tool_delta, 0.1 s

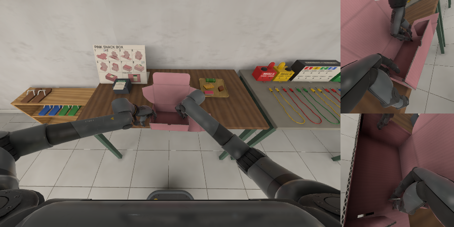R 84 615 473, 23 97 -3, -74 19 65, 0, tips 10 32 123, 23 43 122, 6 45 64, -14 43 55. L -129 576 405, 2 100 -1, -67 1 -74, 41, tips 17 -7 124, 27 -85 125, 6 -43 75, -13 -40 66. Base. Head 0 52. Camera 1426, 0 78 63, 100 0 0

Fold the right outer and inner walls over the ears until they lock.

R499500515502503499500t509524492i500487493m500500500r500499502 L496494502501499507496t500498500i499505500m500500500r500500500 B500500500
